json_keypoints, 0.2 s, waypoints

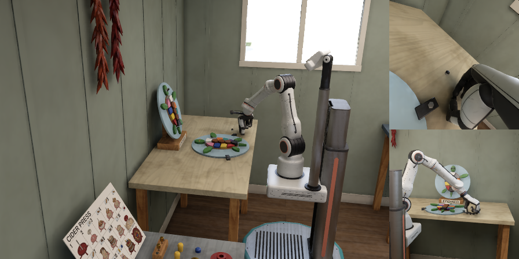R 384 -497 -2, 1 0 -100, 20 -98 0, 1, tips 24 50 155, 25 83 157, 9 61 105, -15 57 94, -30 56 85. Base. Camera 212 2207 1032, 17 -92 -35, -98 -19 1
{"arm": {"points": [383.3, -496.6, 118.2, 381.8, -486.7, -1.9, 386.1, -507.2, -1.8], "thumb": [24.1, 49.9, 155.0], "index": [25.4, 83.2, 156.7], "middle": [8.6, 61.2, 105.2], "ring": [-14.5, 56.9, 93.7], "little": [-30.0, 55.6, 84.7]}, "base": [0.0, 0.0, 0.000]}

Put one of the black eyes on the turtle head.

{"arm": {"points": [382.8, -495.9, 116.6, 380.9, -485.7, -3.4, 385.2, -505.7, -3.4], "thumb": [25.1, 51.7, 153.4], "index": [26.4, 80.8, 155.1], "middle": [8.6, 61.7, 101.7], "ring": [-14.5, 57.4, 90.7], "little": [-29.5, 55.6, 81.7]}, "base": [0.1, 0.7, 0.000]}
